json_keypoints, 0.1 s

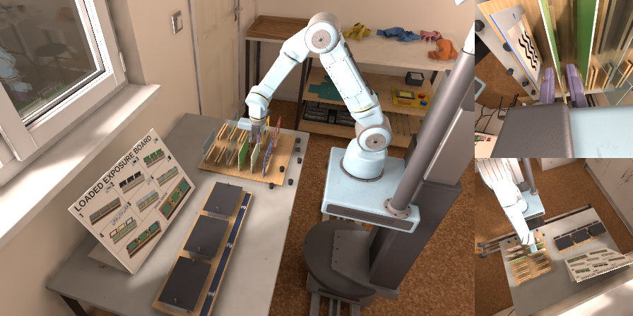R 486 12 881, 1 0 -100, 100 2 1, 18. Base. Camera 238 1016 1665, 24 -72 -65, -95 -31 -1
{"arm": {"points": [485.1, 12.5, 1000.9, 467.2, 12.1, 880.8, 505.2, 12.7, 881.1]}, "base": [0.0, 0.0, 0.000]}

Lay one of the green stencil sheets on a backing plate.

{"arm": {"points": [484.4, 13.2, 998.4, 466.5, 12.8, 878.3, 504.5, 13.4, 878.6]}, "base": [0.0, 0.2, 0.000]}
